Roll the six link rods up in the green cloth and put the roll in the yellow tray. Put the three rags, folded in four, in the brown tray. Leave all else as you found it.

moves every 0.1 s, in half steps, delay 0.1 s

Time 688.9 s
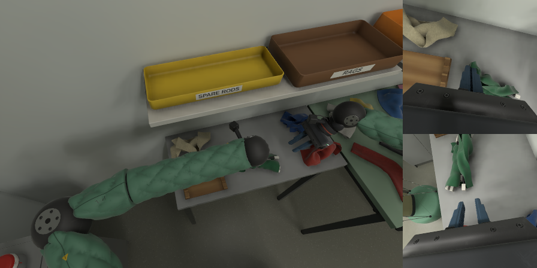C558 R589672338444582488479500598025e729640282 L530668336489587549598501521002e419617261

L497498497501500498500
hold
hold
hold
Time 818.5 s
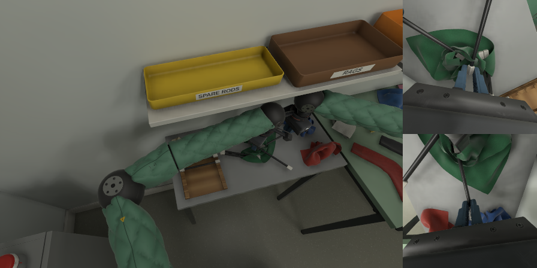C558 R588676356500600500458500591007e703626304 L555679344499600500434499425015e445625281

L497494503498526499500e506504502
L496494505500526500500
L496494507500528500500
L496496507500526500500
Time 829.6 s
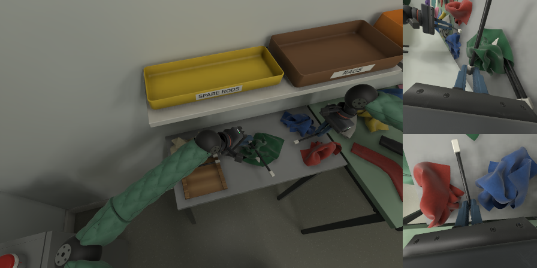C558 R625679358480598493466500594007e732630279 L546665344577553535451585478015e410660245

hold
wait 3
R498502499
R498510499
R498516499
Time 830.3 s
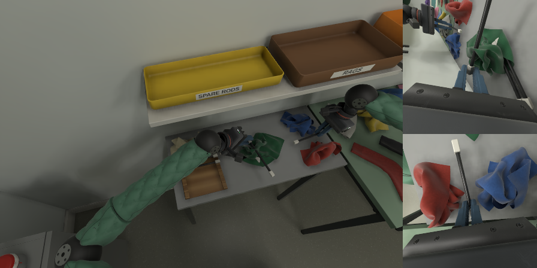C558 R625679358480598493466500594007e732630279 L546665344577553535451585478015e410660245

R500518500
R500520500
R498518499
R498514499
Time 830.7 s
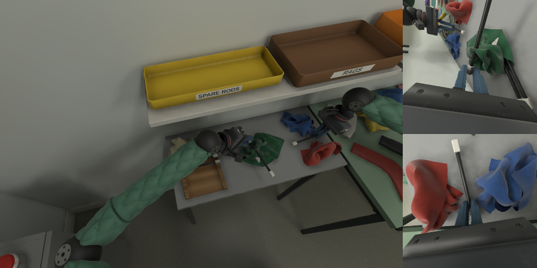C558 R625684358480598493466500594007e732632279 L546665344577553535451585478015e410660245

R498508499500500500509
hold
hold
hold
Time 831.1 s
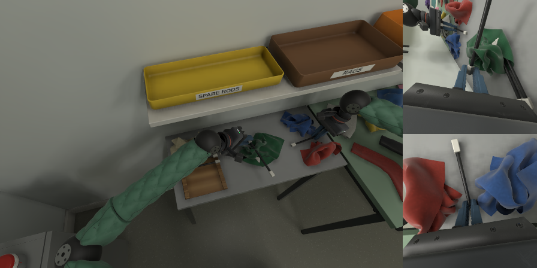C558 R625686358480598492466500594016e732633279 L546665344577553535451585478015e410660245

hold
hold
R500488497
R500480497
R498474499
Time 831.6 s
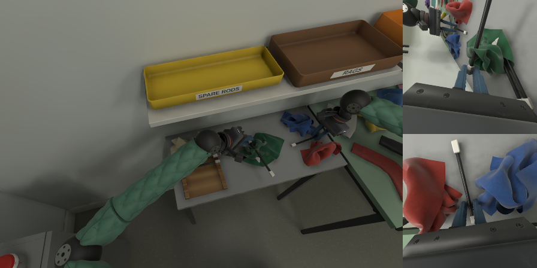C558 R625684358480598492466500594016e732632279 L546665344577553535451585478015e410660245

R497472497
R497472497
R495474496500500500503
R488476492502500501500
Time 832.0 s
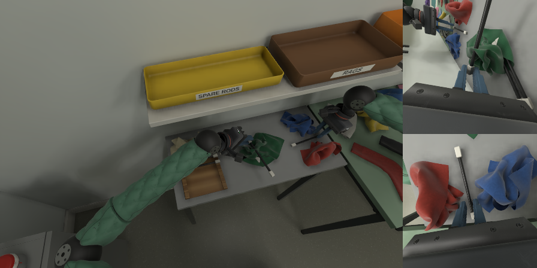C558 R624679358480598493466500594018e732631280 L546665344577553535451585478015e410660245

R478478489502500504505
R465480483501500508500
R453480478499498510504e487498515
R443482474500498513500 Le503500505
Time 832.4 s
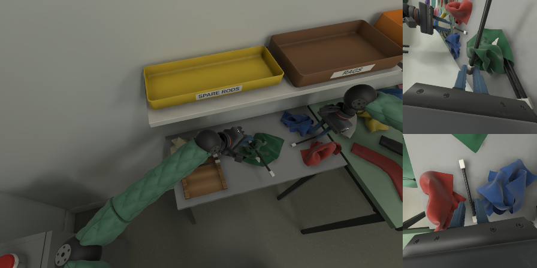C558 R618676355475597493465498594027e731630281 L546665344577553535451585478015e410660245

R436480473500498516504
R433482474498500517500
R436484476500500516503
R438484480500500516500
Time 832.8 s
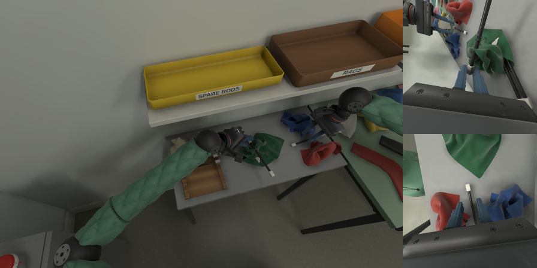C558 R605673350465593492465495594034e728631283 L546665344577553535451585478015e409659245

R436484482498498517503
R432482481497498519500
R430484479496500517504e472510526
R428482480497500519500
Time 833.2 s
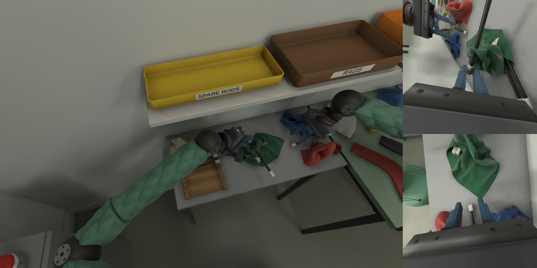C558 R591670346454588490465492594041e724633287 L546665344577553535451585478015e409659245

R425482480496498520500
R428484480496498520500
R432486481497500519506
R438486483498500517500
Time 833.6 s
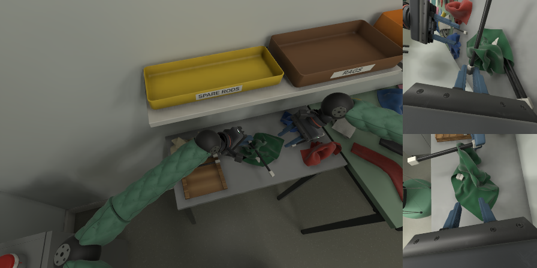C558 R578668343444582488466491593047e720636290 L546665344577553535451585478015e409659245

R445488484497500516503e470514522
R455490488497500513500
R465490491499500510500
R481492494500500506500
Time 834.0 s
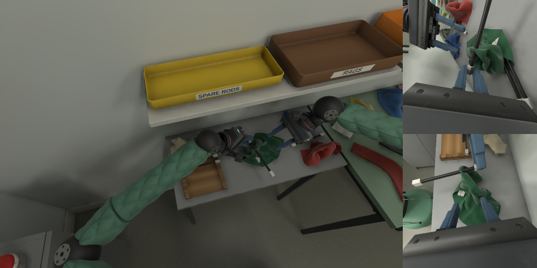C558 R567666341435575486467489594050e716639294 L546665344577553535451585478015e409659245

hold
hold
R500498497
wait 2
R491498495499498504500
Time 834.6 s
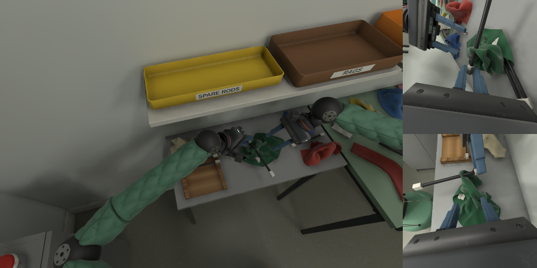C558 R566665340434574486467488594050e715639294 L546665344577553535451585478015e409659245

R482498493501498508500
R474500491501498511500
R472500489501498511500
R472502489499498510500
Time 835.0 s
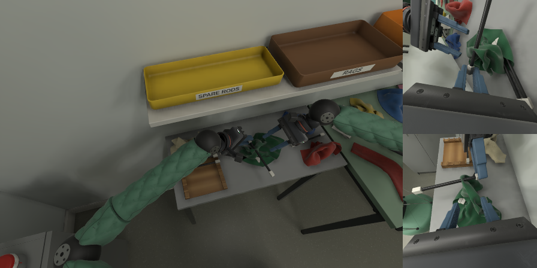C558 R562666339430570485466486593050e714642295 L546665344577553535451585478015e409659245

R474502491501498508500
R475506489
R477508490
R478510492
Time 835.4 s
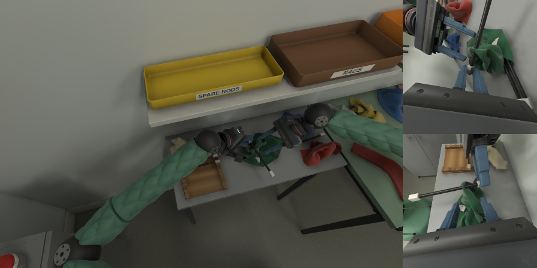C558 R557668337427567484466484593050e712645296 L546665344577553535451585478015e409659245

R480510493e481506513
R482508493
R490504494
R495502496
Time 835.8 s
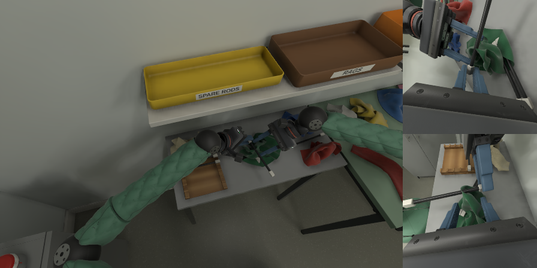C558 R553670336427567484466484593050e710645298 L546665344577553535451585478015e409658245

hold
R500496497500500500485
R500496497
hold
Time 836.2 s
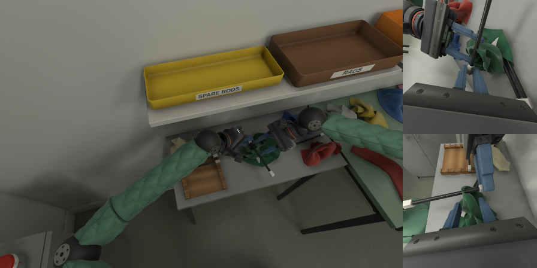C558 R553670336427567484466484593035e709645298 L546665344577553535451585478015e409659245

hold
R498498499500500500490
R498498499500500500490
R500496497500500500493
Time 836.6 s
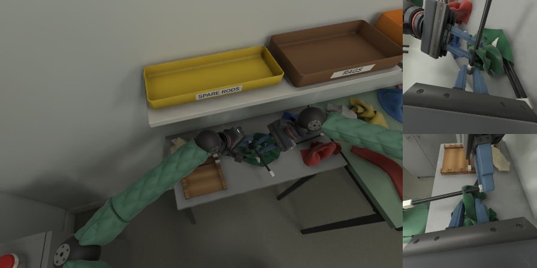C558 R553670336427567484466485593025e709645298 L546665344577553535451585478015e409659245

R500496497
hold
hold
R498498499500500500491
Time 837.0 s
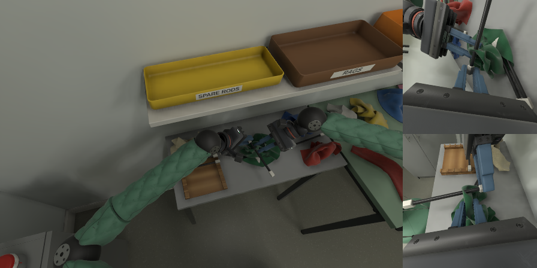C558 R553670336427567484466485593018e709645298 L546665344577553535451585478015e409659245

R500498497500500500491
R500496497500500500495
hold
hold
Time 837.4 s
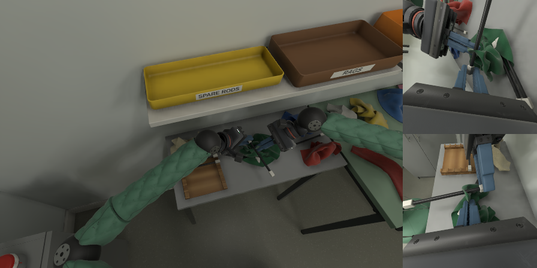C558 R553670336427567484466485593002e709645298 L546665344577553535451585478015e409659245

R498498499
hold
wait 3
R498500499
R498506499
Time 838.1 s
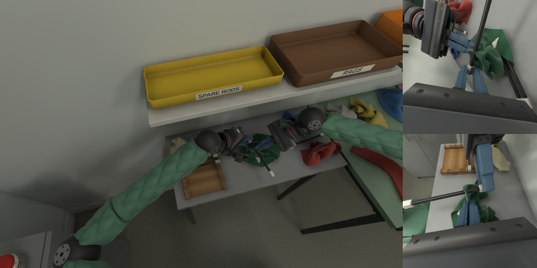C558 R553670336427567484466485593002e709646298 L546665344577553535451585478015e409659245

R498510499
R497512500
R497514500
R499516502
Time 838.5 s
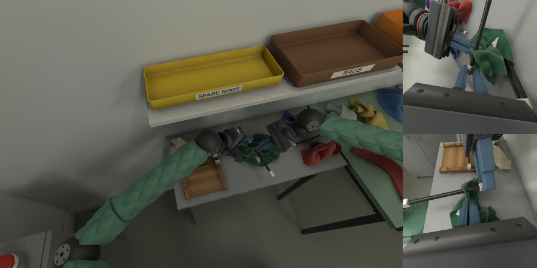C558 R552673336427566484466485593002e709647298 L546665344577554535451584478015e409659245

R499516502
R499514502
R497512500 L500494497500500497495
R496512499 L501494498500500497494
